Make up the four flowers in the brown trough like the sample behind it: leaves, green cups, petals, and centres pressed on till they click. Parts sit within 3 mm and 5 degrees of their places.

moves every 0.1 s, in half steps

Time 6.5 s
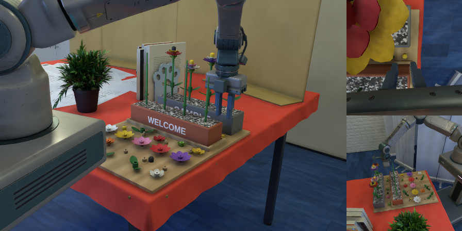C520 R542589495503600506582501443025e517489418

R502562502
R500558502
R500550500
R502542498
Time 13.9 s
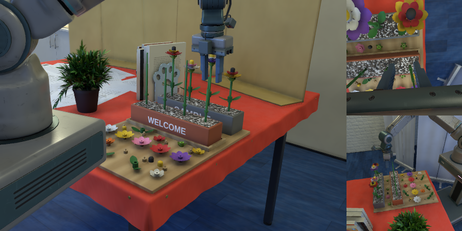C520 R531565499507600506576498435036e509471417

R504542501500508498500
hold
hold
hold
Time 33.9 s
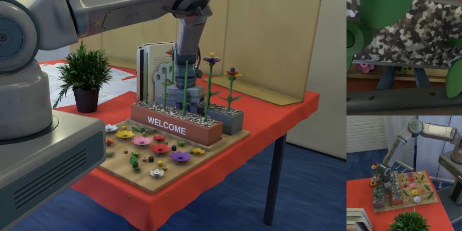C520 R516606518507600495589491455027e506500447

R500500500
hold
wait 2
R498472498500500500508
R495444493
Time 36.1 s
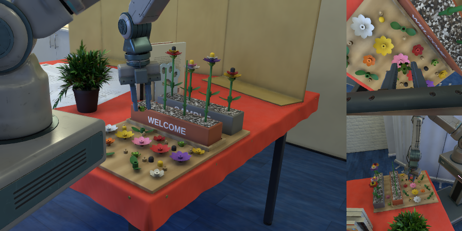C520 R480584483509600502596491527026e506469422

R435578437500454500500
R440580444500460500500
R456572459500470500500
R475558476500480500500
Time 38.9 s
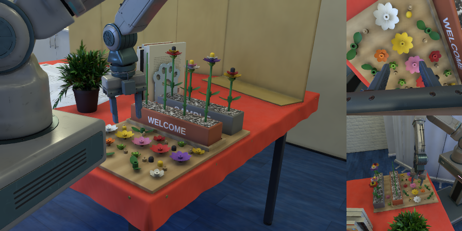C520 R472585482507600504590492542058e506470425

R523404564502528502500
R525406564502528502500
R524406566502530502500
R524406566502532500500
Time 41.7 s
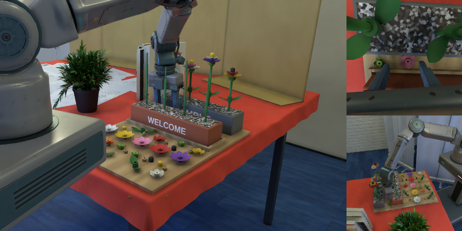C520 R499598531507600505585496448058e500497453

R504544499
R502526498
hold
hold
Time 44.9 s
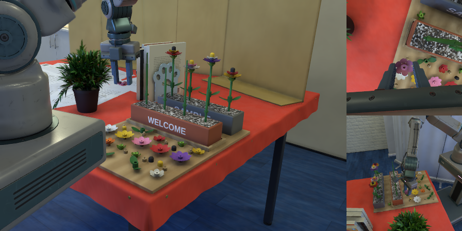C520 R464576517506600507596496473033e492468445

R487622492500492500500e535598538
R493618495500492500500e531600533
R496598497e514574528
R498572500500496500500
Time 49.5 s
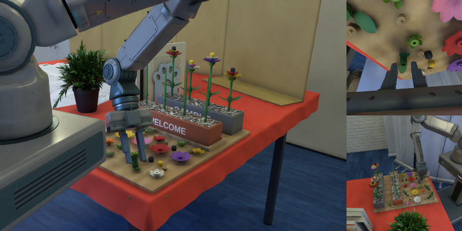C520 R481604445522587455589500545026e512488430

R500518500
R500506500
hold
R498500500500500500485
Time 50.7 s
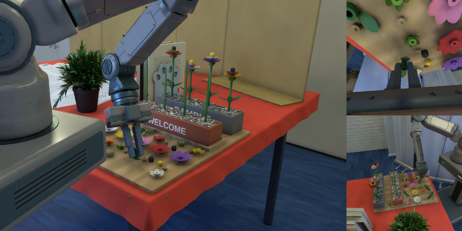C520 R481600447524587456588500548012e511486431

R505422576500464500500
R504418592500454500500
R504420592500448500497
R504424594500446500500e461452518
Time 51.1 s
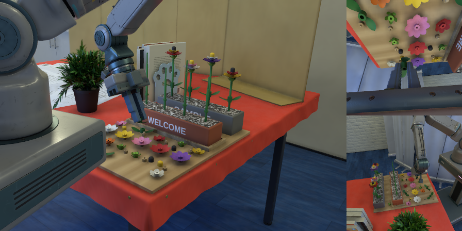C520 R482581468538587468564500577011e503475434

R504428592500446500500
R504430592500444500500
R505430590500444500500
R502432591500444500500
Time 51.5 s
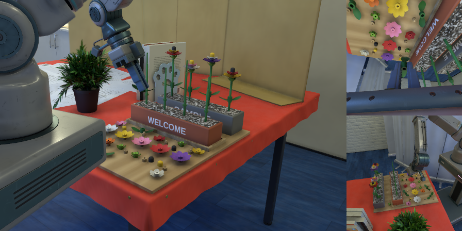C520 R483567485547587484532501595011e497466436

R500432593500444498500
R501432597500446498500
R501430601502448500500
R500434603502450500500
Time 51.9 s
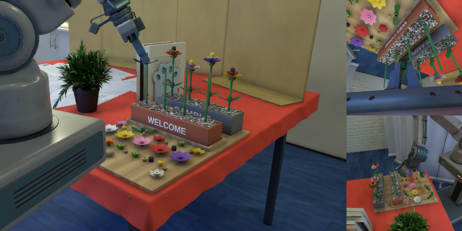C520 R483550509549587506487500599011e494463436

R499442601500454500500
R498470581500466500500
R500498555500480500500
R502506527500490500500
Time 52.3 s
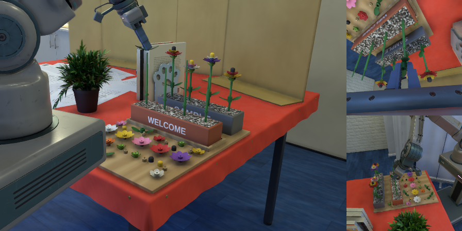C520 R483545525546587516466501594011e493465441

hold
hold
hold
R498522500496500497500
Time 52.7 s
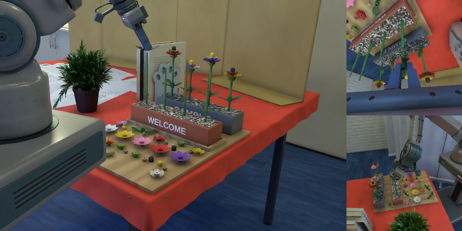C520 R484545525546587516466501594011e493466441

R498542500491500495500
R500546502489500494500
R500538502488500496500
R498526502
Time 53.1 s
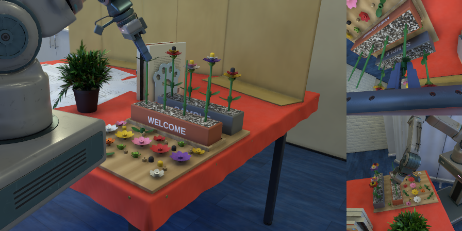C520 R484554525549586510466509594011e492470447

R498514502498500500500
R498506500
R500504498504500501500
R500504498512500504507
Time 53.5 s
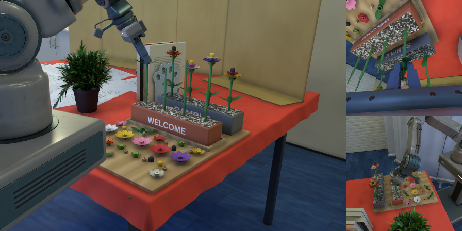C520 R483556525549586511466508594012e492471448

R500504500517500507500
R498502500511500506500
R500500500504500503507
hold
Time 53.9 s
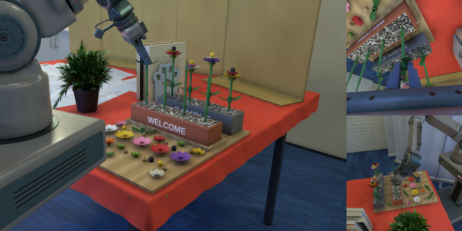C520 R483556525547587517466500594013e494471444

hold
hold
hold
R500530500500496500500
R500560500500492500500
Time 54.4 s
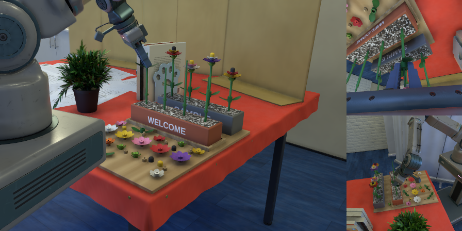C520 R483561525546587518464500593013e495472445

R500570502500490500500
R498562502500490500500
R498556500500492500500
R500552500500492500500
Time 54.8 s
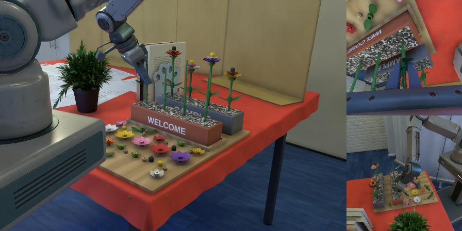C520 R483574525545587520458501591014e497479448

R500546500502492500500
R500538500502494500500
R500522500
hold
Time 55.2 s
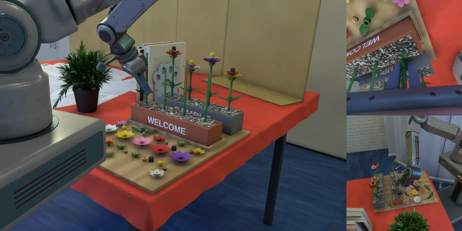C520 R483581525544587523455500589014e498484449

hold
R500500500500500500512
hold
hold
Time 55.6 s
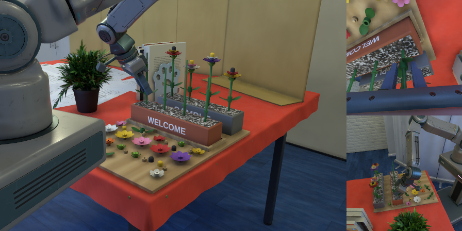C520 R483581525544587523454500589026e498484449

hold
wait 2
R487480494500494502500
R472460484500486502500
R451452464501470506500
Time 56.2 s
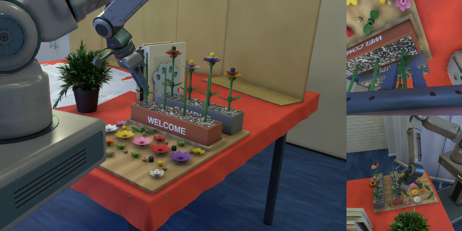C520 R479575522541587526448499585026e498480447

R433460447500456510500
R431482435498448510500
R435504433498444510500
R439518434496444512500
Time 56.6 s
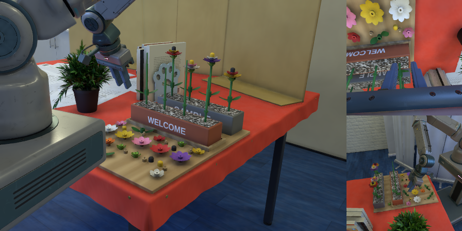C520 R464572509522590538419494559026e502473435

R443526435496444514500
R447530435496444514500
R449534434494446511500
R450538432493446509500
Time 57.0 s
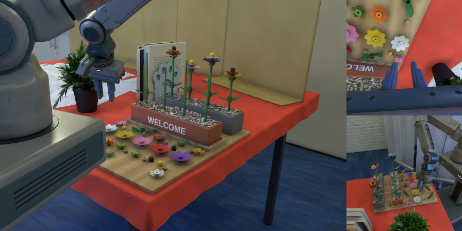C520 R454578497500592540404489526026e508475425

R448542431493446509500
R448552429491446509500
R452560432491448509500
R463560448493460507500
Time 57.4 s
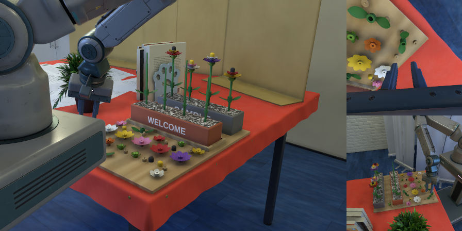C520 R442591480478593529403482484026e511480425

R479552468495472503500
R490530484498486502500
hold
hold
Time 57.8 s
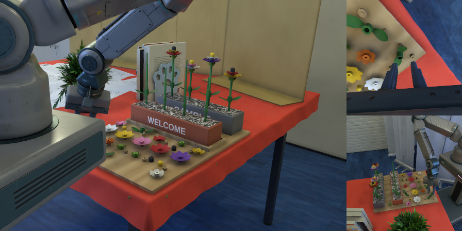C520 R440596477475593525405481475026e513486427

hold
R502522502498500498500
R502540502499498496500
R502542502501498494500
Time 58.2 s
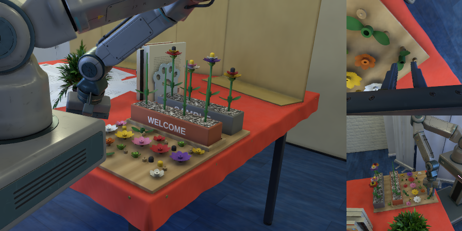C520 R440601478476594525405483474026e513490429

R502534500
R500520500500500498500
R500506500
hold
hold
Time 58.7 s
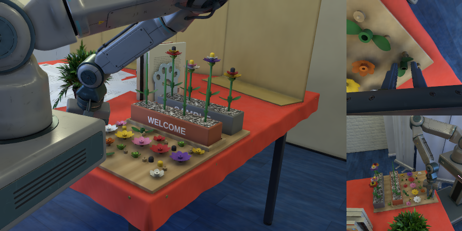C520 R440605478478594525405484474026e514496431

R500500500500500500486
hold
hold
hold
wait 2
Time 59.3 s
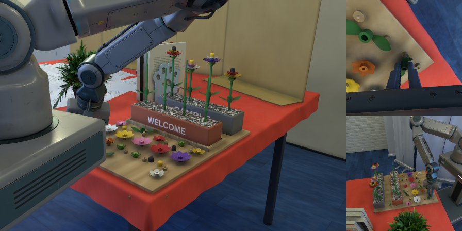C520 R440605478478594525405484474013e514496431

R508478501500504500497
R522454503502508498500
R551438508504520499500
R581432512506532499500
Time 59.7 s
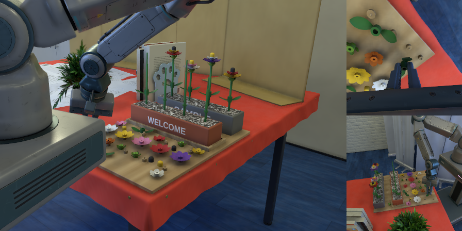C520 R443599478480594527403485478012e514487424

R597430517507540497497
R601432517507544495500
R604434518507548493500
R607436516507552491500
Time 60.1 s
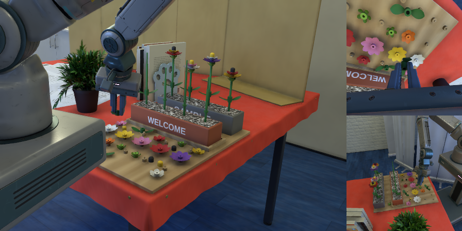C520 R468582482495593537402489513011e512471406

R607436514507554491500
R607436514507554491500
R607436514505554491500
R607438514506554489500
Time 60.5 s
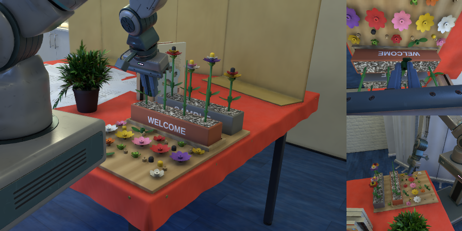C520 R491568485516591539414493551011e506461397

R609440513504552488500
R610442511503550490500
R612448511502546490500
R608456510500540490500
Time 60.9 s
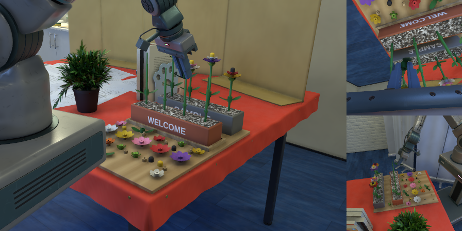C520 R515555487536588531439498579011e502456396

R584480509501528494500
R556504504501518496500
R528510502501510496500
hold
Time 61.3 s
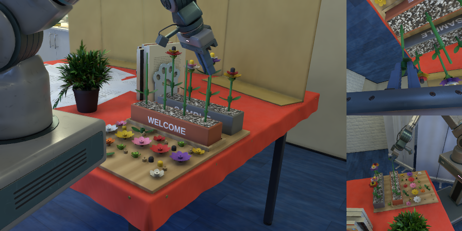C520 R529554488544587524452499588011e503457399

hold
hold
R500522500494500497500
R500542500489500494500
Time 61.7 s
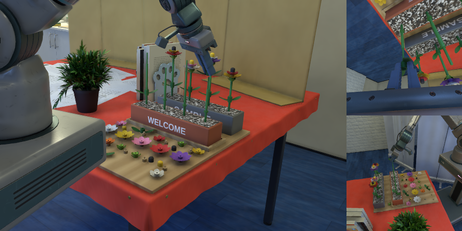C520 R529554488545586524453500588011e503458400

R500546502489500494500
R500538502491500495500
R498524502494500497500
R498514502
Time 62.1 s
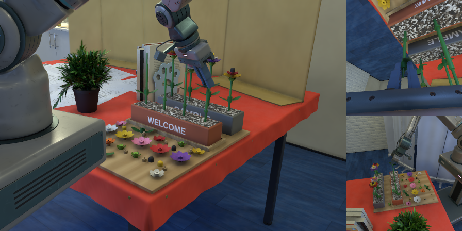C520 R529564488548586517453509588011e506463407

R498506500
R500502498502500502500
R500504498509500505500
R500504500517500509500
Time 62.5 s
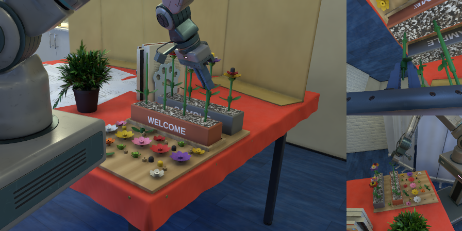C520 R529565488547586518453508588012e507463405

R498502500513500508507
hold
hold
hold
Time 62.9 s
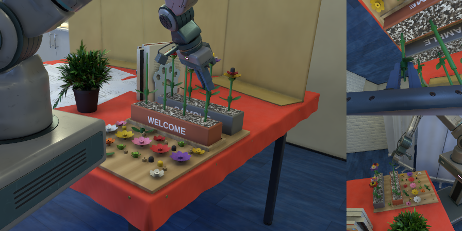C520 R528565488544587524453499588013e508464402

R500500500500500500507
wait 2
R500536500500498500500
R500570500500496500500
R500574502500496500500
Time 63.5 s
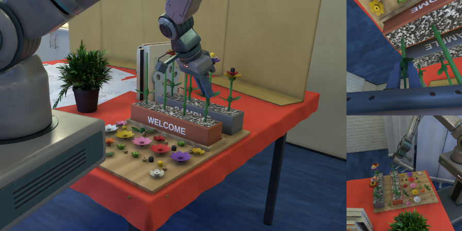C520 R528573488544587525452499587013e511469404

R500558500500496500500
R498532500
hold
R500500500
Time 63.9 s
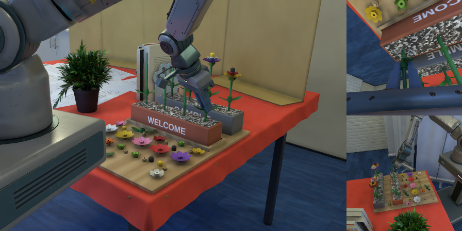C520 R528580488543586526450499587013e514475405

hold
R500500500500500500512
hold
hold
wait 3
